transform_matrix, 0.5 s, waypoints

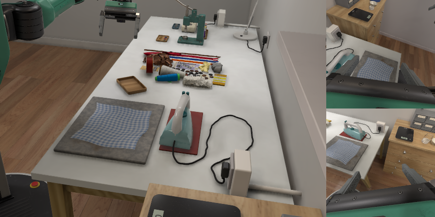R 449 -35 351, 41 69 -60, 91 -37 20, 110. L 295 491 375, 62 -49 -61, -60 -80 4, 110. Camera 1315 -102 759, -68 54 -50, 60 80 4
right matrix: 0.080 0.907 0.413 0.449 0.625 -0.368 0.688 -0.035 0.776 0.204 -0.597 0.351; gripper: 0.110
left matrix: 0.507 -0.596 0.623 0.295 -0.339 -0.802 -0.492 0.491 0.793 0.038 -0.609 0.375; gripper: 0.110

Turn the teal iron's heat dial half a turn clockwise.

right matrix: 0.079 0.907 0.414 0.449 0.625 -0.368 0.688 -0.036 0.777 0.204 -0.596 0.370
left matrix: 0.507 -0.596 0.623 0.295 -0.339 -0.802 -0.491 0.491 0.793 0.037 -0.609 0.374
